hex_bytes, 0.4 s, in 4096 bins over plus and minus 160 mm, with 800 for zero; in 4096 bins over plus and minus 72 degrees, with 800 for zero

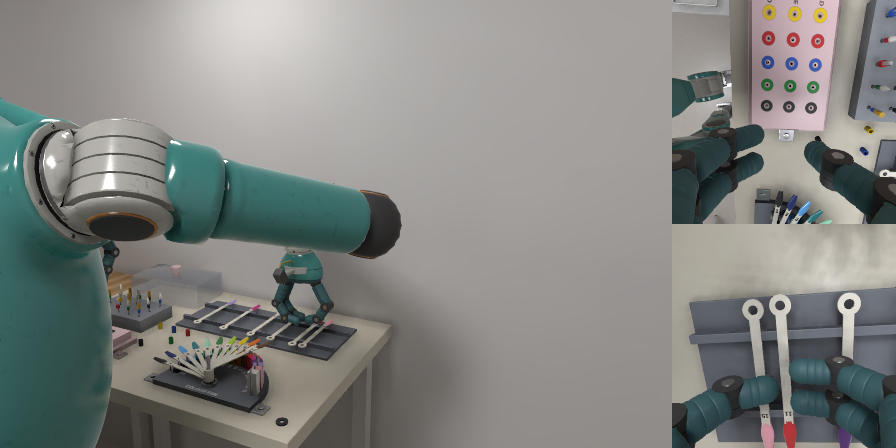R -57 437 975, 5 100 -5, -90 7 43, 7, tips 0 -12 129, 12 11 131, -12 11 130. L -439 331 915, -1 100 1, 42 0 91, 29, tips 0 24 146, 12 -22 147, -12 -22 147. Base. Camera 474, 0 23 97, 100 -1 0

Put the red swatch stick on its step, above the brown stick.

7F280884D800800800F1F800800800800800800800800800800800800800800800C51800800800800800800800800800800800800
